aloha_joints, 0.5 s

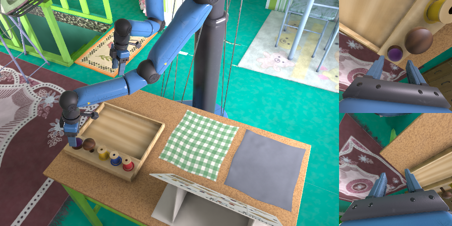R joints -32 -8 132 -10 -109 23, 375 -71 144, 29 0 -96, -8 100 -3, 50. L joints -3 37 60 4 -86 -25, 693 166 97, 20 -8 -98, 46 89 2, 60. Torso joints 672. Base. Camera 665 978 1056, -30 -57 -77, -86 51 -4
[-0.054, 0.653, 1.048, 0.073, -1.497, -0.429, 0.64, -0.566, -0.136, 2.297, -0.169, -1.905, 0.407, 0.53, 0.672, 0.000, 0.000, 0.000]

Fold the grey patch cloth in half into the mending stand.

[0.003, 0.428, 1.520, 0.053, -1.578, -0.755, 0.61, -0.628, 0.023, 2.125, -0.182, -1.903, 0.099, 0.53, 0.672, 0.000, 0.000, 0.000]
